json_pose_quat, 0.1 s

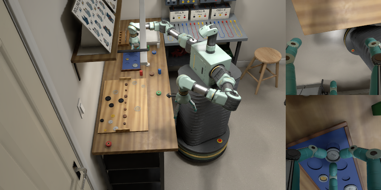R 379 -678 54, 0 0 -100, -32 95 0, 29, tips 0 -24 132, 20 11 132, -19 10 132. L 404 304 213, 0 0 -100, 0 -100 0, 142, tips 0 82 147, 71 -41 147, -71 -41 147. Base. Camera 971 1257 1451, -22 -67 -71, -93 37 -6
{"right": {"position": [0.379, -0.678, 0.054], "rotation": [0.000, 0.163, -0.987, -0.001], "gripper": 0.029, "thumb": [0.000, -0.024, 0.132], "index": [0.020, 0.011, 0.132], "middle": [-0.019, 0.010, 0.132]}, "left": {"position": [0.404, 0.304, 0.213], "rotation": [0.001, -1.000, -0.001, 0.001], "gripper": 0.142, "thumb": [0.000, 0.082, 0.147], "index": [0.071, -0.041, 0.147], "middle": [-0.071, -0.041, 0.147]}, "base": [0.000, 0.000, 0.000]}

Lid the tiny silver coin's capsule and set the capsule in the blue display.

{"right": {"position": [0.379, -0.678, 0.050], "gripper": 0.014, "thumb": [0.000, -0.018, 0.129], "index": [0.011, 0.006, 0.126], "middle": [-0.010, 0.005, 0.126]}}
